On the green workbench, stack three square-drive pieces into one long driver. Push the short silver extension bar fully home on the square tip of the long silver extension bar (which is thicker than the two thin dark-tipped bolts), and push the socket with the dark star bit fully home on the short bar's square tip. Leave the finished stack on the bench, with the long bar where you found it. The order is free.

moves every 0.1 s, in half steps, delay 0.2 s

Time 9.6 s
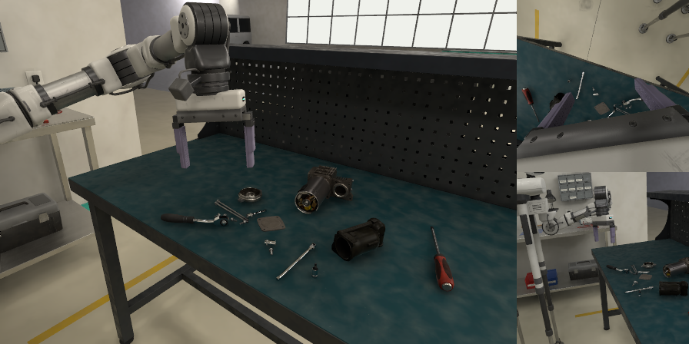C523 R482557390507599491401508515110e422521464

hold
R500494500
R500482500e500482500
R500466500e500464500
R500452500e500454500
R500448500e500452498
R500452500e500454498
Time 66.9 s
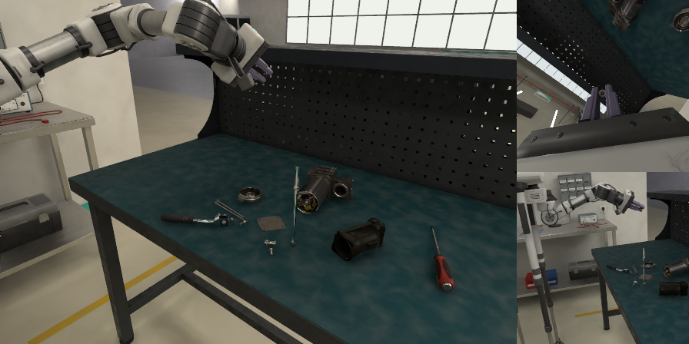C523 R505522447553537576436577507012e412498470

R486474516528500496500e490492502
R494486508514498496500
hold
hold
hold
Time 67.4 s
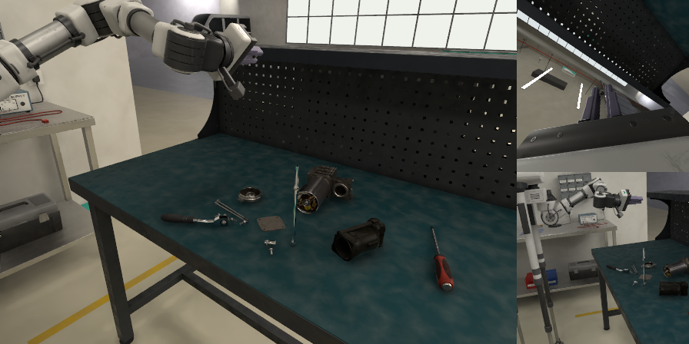C523 R500513453554507584441574532012e408491470

R506510498490504504500
R514522494478508506500
R522534488466510510500
R526542484458512512500
R530546480450514514500
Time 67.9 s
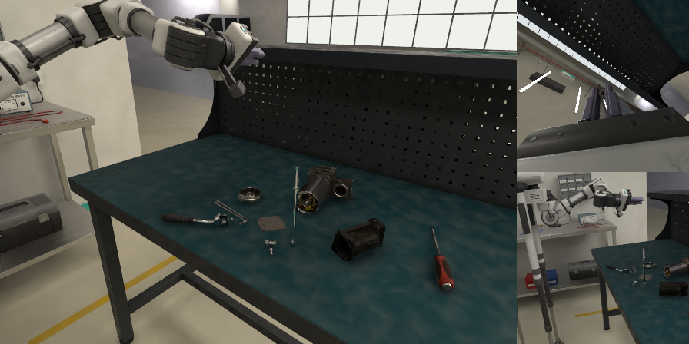C523 R502516452556517581440576526012e408495472

R532548478446516514500
R532550476446518514500
R532550476446518514500
R530548474444516516500e508564514
R530546472444516516500e514568508
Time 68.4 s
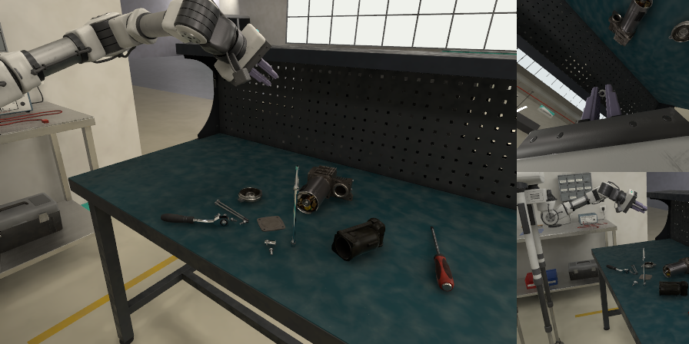C523 R510527447561555558432573502012e409505476

R530546472446518514500
R528544472446518514500
R528542472446516516500
R528540470446516516500
R528540470446516514500
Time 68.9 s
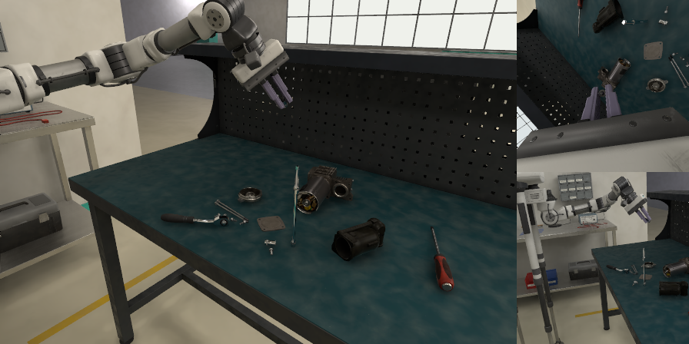C523 R518540439556582512420557479012e412522478

R526538472446516514500
R526536474446516514500
R526534472446516514500
R526534472446516516500
R526532474446516516500
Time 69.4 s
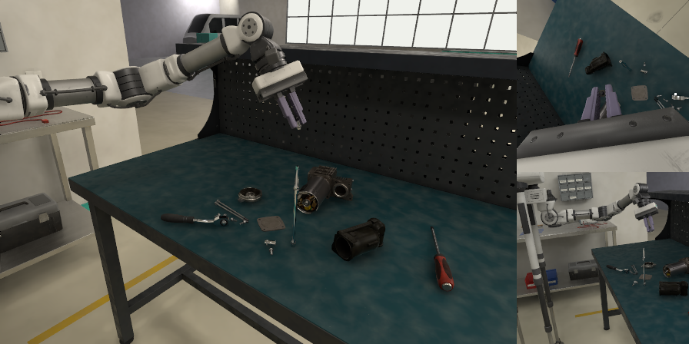C523 R526551431539581457409527470012e421539470

R524530476448516514500
R522528478452514512500
R508524478464510510500
R492520478478506506500
R484514486490502504500
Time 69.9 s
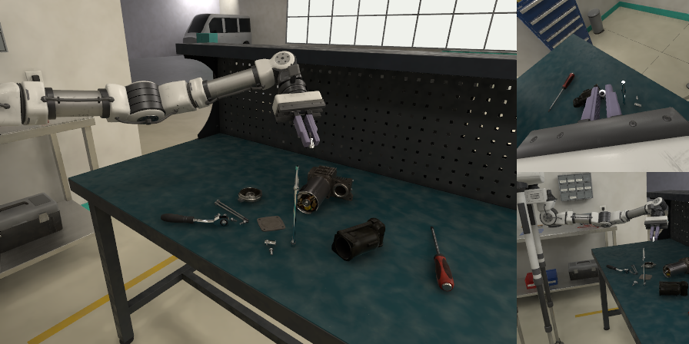C523 R532558425521558421403503476012e431543457

R484508492
R490506494
R496502498500500500500
hold
hold
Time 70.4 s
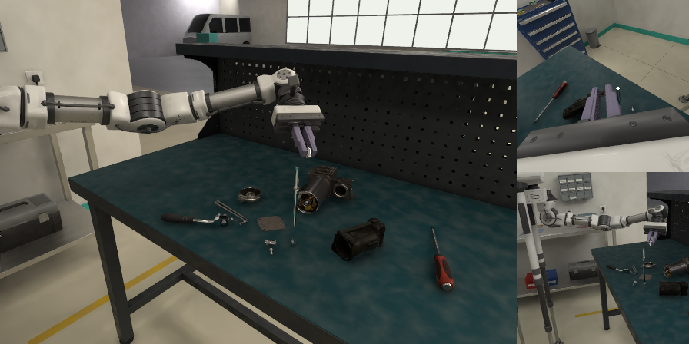C523 R529562421517550415402497479012e430548457

hold
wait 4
R486500494
R470500488500502500500
R468500488500504500500
R474500490
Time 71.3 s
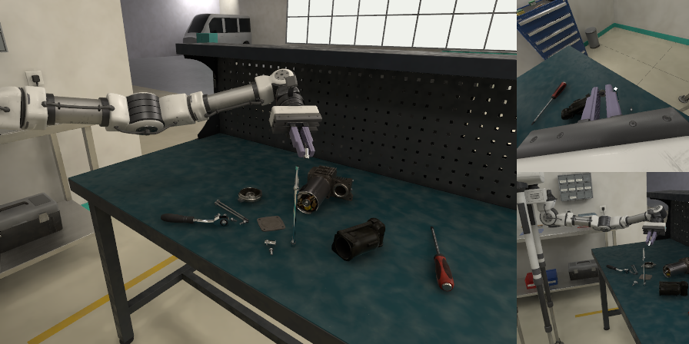C523 R527562420517550415402497479012e429549458

R486504492
R494508494
R500510496
R500510496
R500510496
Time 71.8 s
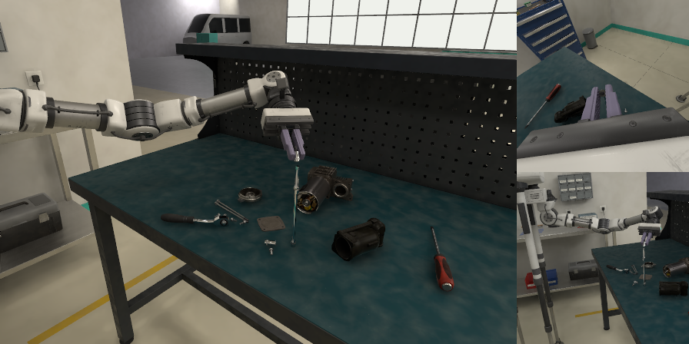C523 R522563418516550415402497480012e424555462

R500508496
hold
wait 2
R502498500
R502494500
hold
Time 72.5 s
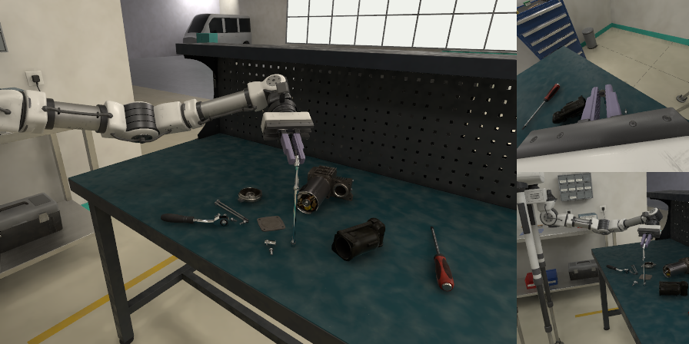C523 R522565417516550415402497480012e424556462

R500498498
R502500496
R504500494
R504500496
R502500496
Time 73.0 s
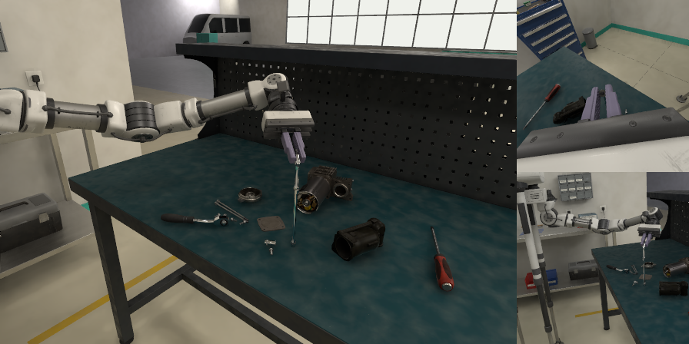C523 R522564416516550415402497480012e425555461

hold
R498500498
R496500498
R494500498
hold
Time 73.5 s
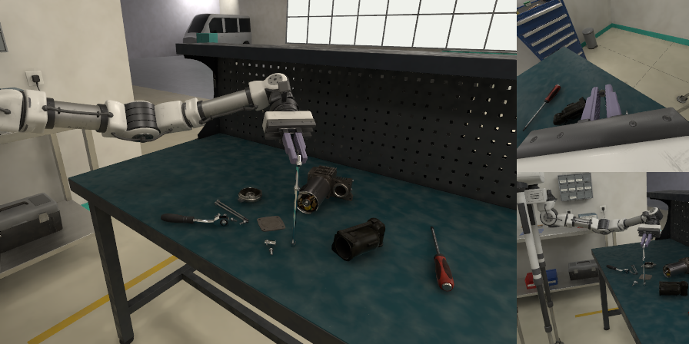C523 R523564416516550415402497480012e425555461

R498500500
hold
R502500500
R504500500502500500500
R502500498504500500500
R502502498508500502500
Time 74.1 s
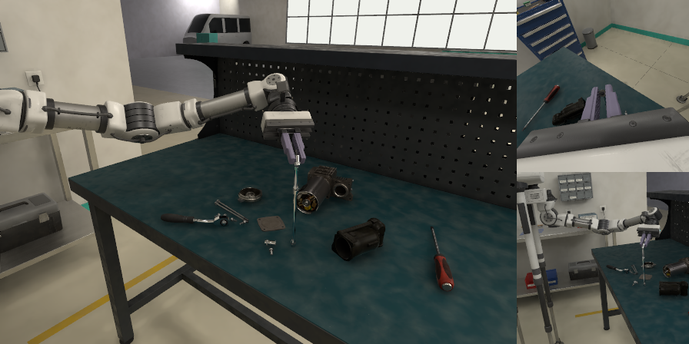C523 R522564415516550415402497480012e424556462

R500502500512500502500
R500502500516500502500e508488498
R500502500518500502500
R502502498518500504500
R500502498518500504500
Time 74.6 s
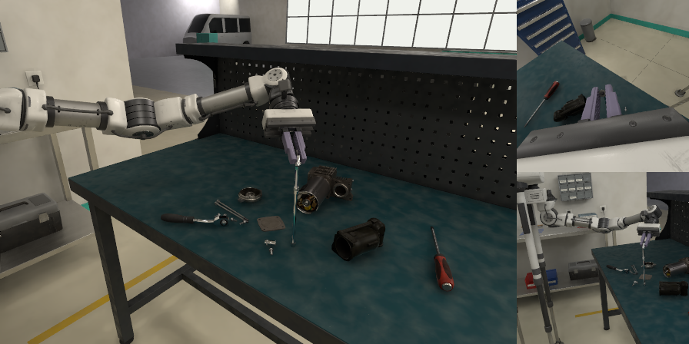C523 R522564415515558420402498480012e425553461

R500502498516500502500
R500502500516500502500
R500502498516500504500
R500504498516500504500
R502504500514500502500
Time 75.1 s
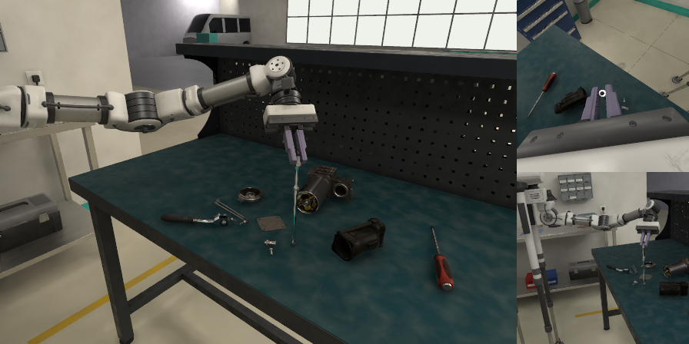C523 R523564415514570430402499480012e427548461

R500504500514500502500
R500504498514500502500
R500504498514500502500
R500504500514500502500
R500506500514500502500
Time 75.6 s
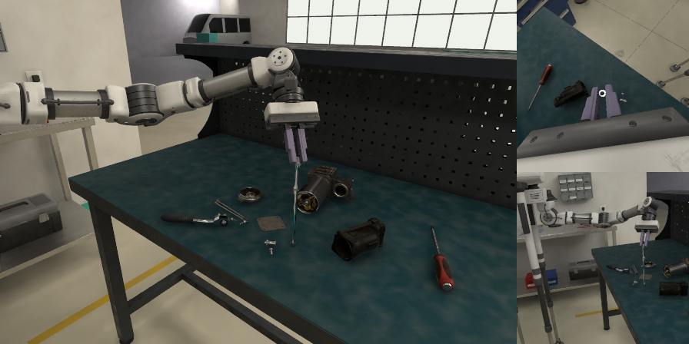C523 R523565415512580442402500479012e429543460

R500506500514500504500
R500506500512500504500
R502506500508500502500
hold
hold
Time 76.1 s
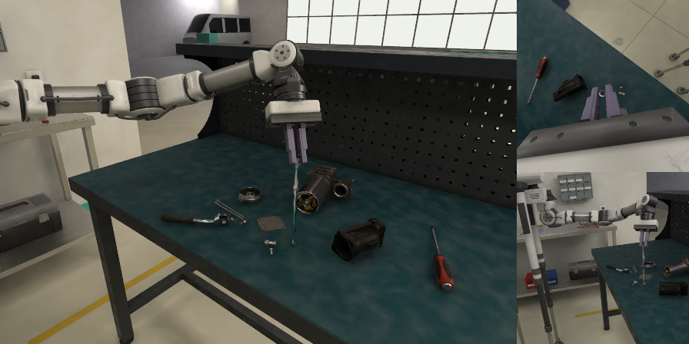C523 R522565415510587451402500479012e430539459

hold
R500504500498500500500
R500500500496500500500
R502498500
hold
R500496498
